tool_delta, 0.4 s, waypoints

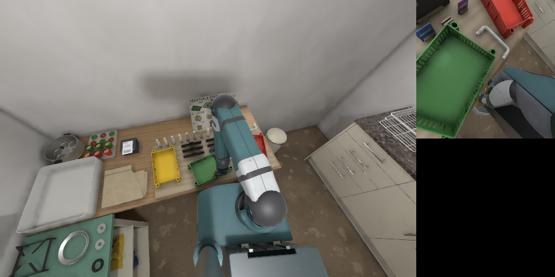R 48 968 312, -58 80 -15, 79 60 14, 0, tips 21 53 117, 21 42 64, 5 41 112. Base. Head -4 58. Camera 1080, 0 84 54, 100 0 0

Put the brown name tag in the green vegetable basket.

R532497497500500500500t494503499i500499500m500500501 B500500500
